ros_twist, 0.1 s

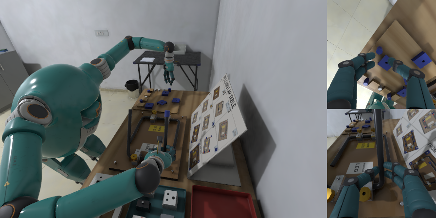R 548 -154 74, 2 87 -50, 100 -2 1, 7, tips 0 -12 145, 12 12 146, -12 12 146. L 467 461 88, 0 -1 -100, 59 -81 1, 28, tips 0 23 146, 12 -22 146, -12 -22 147. Base. Camera 647 -591 563, -18 82 -55, 98 19 -4

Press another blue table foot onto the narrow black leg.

right_twist: {linear: {x: 0.000, y: 0.000, z: 0.000}, angular: {x: 0.00, y: 0.00, z: 0.00}}
right_gripper: {position: 0.000}
right_thumb: {thumb_x: 0.000, thumb_y: 0.000, thumb_z: 0.000}
right_index: {index_x: 0.000, index_y: 0.000, index_z: 0.000}
right_middle: {middle_x: 0.000, middle_y: 0.000, middle_z: 0.000}
left_twist: {linear: {x: -0.002, y: 0.014, z: -0.041}, angular: {x: 0.00, y: 0.00, z: 0.00}}
left_gripper: {position: 0.028}
left_thumb: {thumb_x: 0.000, thumb_y: 0.000, thumb_z: 0.000}
left_index: {index_x: 0.000, index_y: 0.000, index_z: 0.000}
left_middle: {middle_x: 0.000, middle_y: 0.000, middle_z: 0.000}
cmd_vel: {linear: {x: 0.000, y: 0.000}, angular: {z: 0.00}}
